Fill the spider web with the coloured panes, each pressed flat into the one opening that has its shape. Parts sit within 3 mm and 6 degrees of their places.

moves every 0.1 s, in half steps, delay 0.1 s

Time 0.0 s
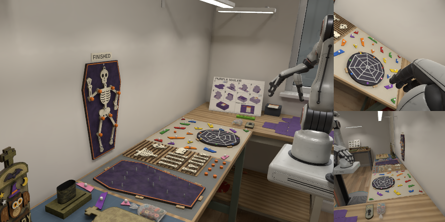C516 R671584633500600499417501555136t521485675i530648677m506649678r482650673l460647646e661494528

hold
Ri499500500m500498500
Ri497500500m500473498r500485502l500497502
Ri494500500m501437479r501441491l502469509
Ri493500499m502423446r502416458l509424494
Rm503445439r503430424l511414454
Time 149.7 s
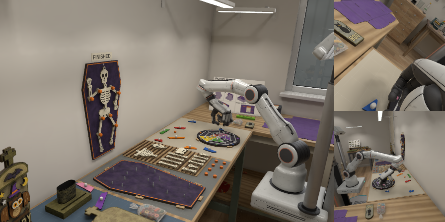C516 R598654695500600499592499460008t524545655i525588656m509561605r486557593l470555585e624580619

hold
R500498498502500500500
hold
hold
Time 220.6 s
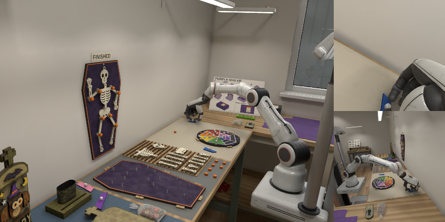C516 R555662736501600499419501559005t525547654i525586656m509562605r486557593l470556584e630586629

Rt500499500i499500500m500500501r501500500l500500501
Rt500502499i500498499m500500499r500500499l500500499
Rt500502499i500498499m500500496r500501496l501501497
Rt500504499i500497499m500500495r500500496
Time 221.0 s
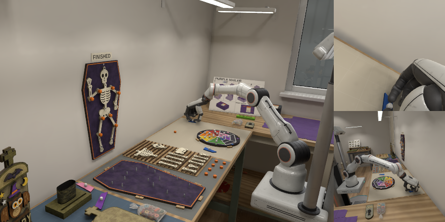C516 R555663736500600499419501559004t525548654i525585656m509562605r486557593l470555584e630586629

Ri500497499m500500495r500500496l501501496
Ri500498500m500500496r500500496l501501497
Rt500502500i500498500m500500496r500500496l501501497
Ri500498500m500500496r500501496l500501497
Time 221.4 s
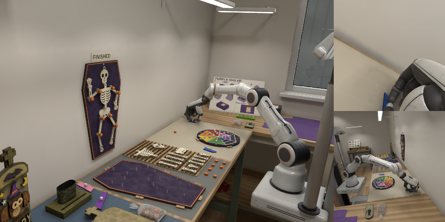C516 R555663736500600499419501559000t525551653i526582655m509562598r486557588l470557579e630586629

Rt500503499i500497499m500500496r500501496l500501497
Rm500500496r499501496l500501497
Rm500500496r499501496l500501497
Rm500501497r499501497l500501497
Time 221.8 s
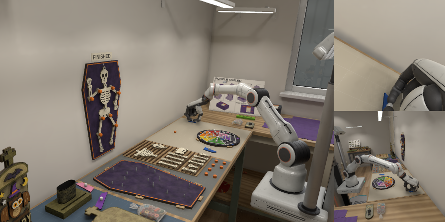C516 R555663736500600499419501559000t524552654i526581655m509562593r486558583l470558575e630586629

Rm500502498r500502498
Rt501503499l500500499
R502500498m500501499r500502499
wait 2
R502488498
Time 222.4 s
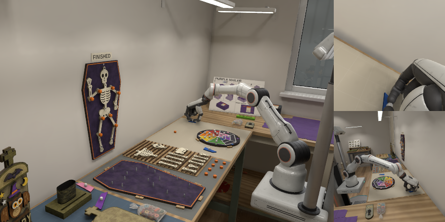C516 R555663736500600499419501559000t525552654i526581655m509564589r486561579l469559572e630586629

R502476498
R500454498
R500440498
R500430498
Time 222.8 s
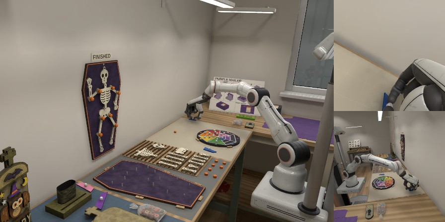C516 R555657736500600499419501559000t525552654i526581655m509564589r486561579l469559572e630586628

R502436498
R500452498
R500468498
R500486498
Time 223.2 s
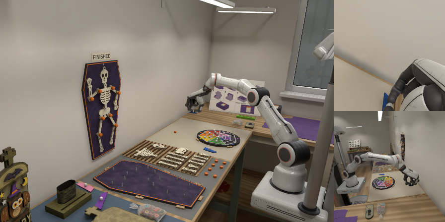C516 R555645736500600499419501559000t525552654i526581655m509564589r486561579l469559572e630585628

hold
hold
hold
R502496498
B499506500
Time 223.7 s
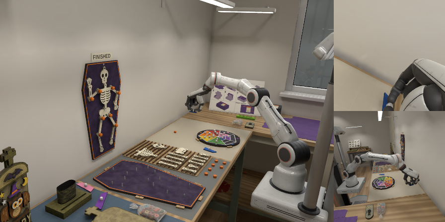C516 R555644736500600499419501559000t525552654i526581655m509564589r486561579l469559572e630586629

B497519500
B495533500
B494544500
B493553500
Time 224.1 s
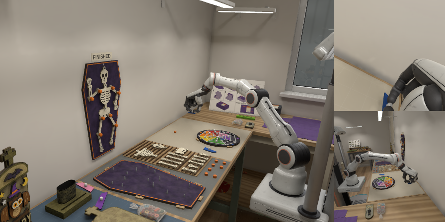C516 R551644727500600498419501559000t525552654i526581655m509564589r486561579l469559572e627586622

B492559500
B491561500
B491561500
B491557500
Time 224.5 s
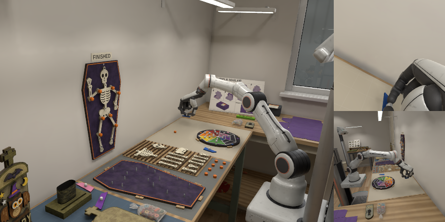C516 R540644704500600499419501559000t525552654i526581655m509564589r486561579l469559572e617586600

B493549499
B494540500
B496529500
B498516500
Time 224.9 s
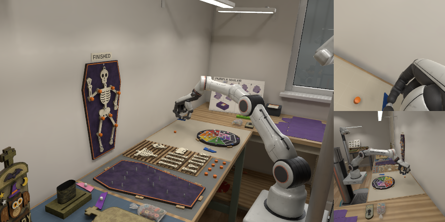C516 R531644685501600499419501559000t525552654i526581655m509564589r486561579l469559572e607585579

hold
hold
hold
hold
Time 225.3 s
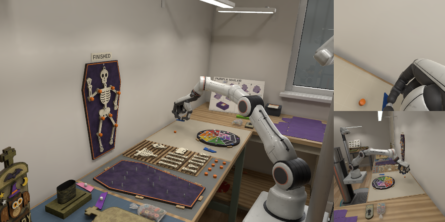C516 R531644684501600499419501559000t525552654i526581655m509564589r486561579l469559572e605585576

hold
R515500489500494500500
R534504479500484500500
R563506462500470500500
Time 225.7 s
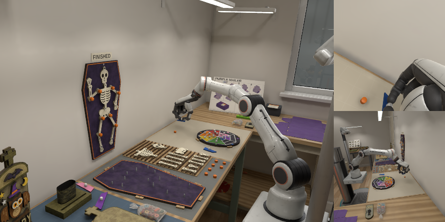C516 R533644682501600499417501556000t525552654i526581655m509564589r486561579l469559572e606585575

R586512446500458500500
R605514435500450500500
R612516430498446500500
R614516428496444500500
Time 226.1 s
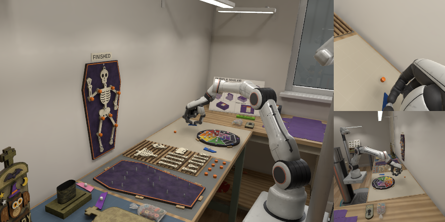C516 R552647671501600501404500527000t525552654i526581655m509564589r486561579l469559572e616574570

R614516430494444499500
R616518428494444499500
R612518430496446498500
R608516432496448496500
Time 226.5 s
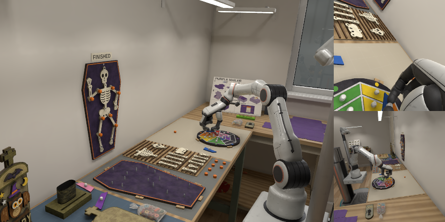C516 R577651657499600501401499486000t525552654i526581655m509564589r486561579l469559572e626569566

R599514439494452497500
R570510456494464497500
R544506472494478497500
R521504484
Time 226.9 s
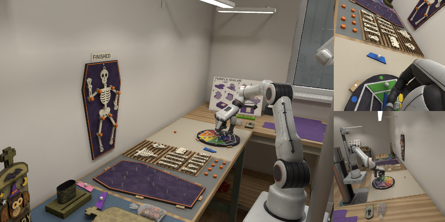C516 R595654646499600501410500456000t525552654i526581655m509564589r486561579l469559572e632567564

R508502495496496496500
hold
R500498498
R500500496
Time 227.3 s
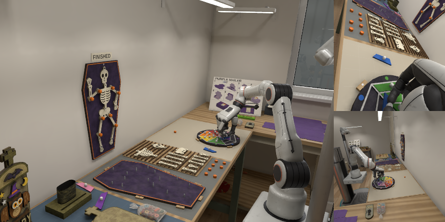C516 R597654645500600499412500453000t525552654i526581655m509564589r486561579l469559572e632567565

R500506496498500498500
R497516494498498496500
R498520496500498498500
R500518496
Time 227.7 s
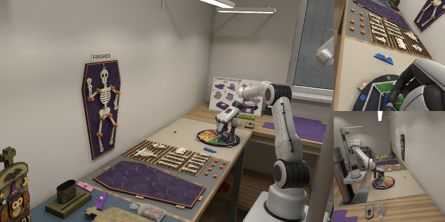C516 R597657644502600498412501453000t525552654i526581655m509564589r486561579l469559572e632568565

R500514498
R500512498
R500512498
R502512498
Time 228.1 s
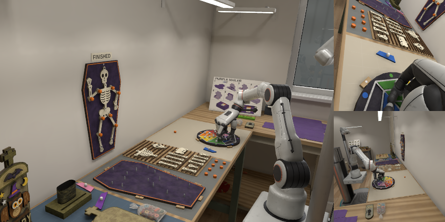C516 R596660644502600498412501453000t525552654i526581655m509564589r486561579l469559572e631569566

R502510498
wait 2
R500502498t500501500i500498500
R500498498t500500501i500499500
Rt500499500i500501500
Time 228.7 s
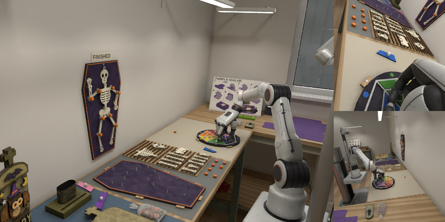C516 R596661644502600498412501453000t525552653i526581655m509564589r486561579l469559572e631569566

Rt500498500i500502500
Rt500498500i500503500
Rt500497500
Ri499503500
hold
R500496498
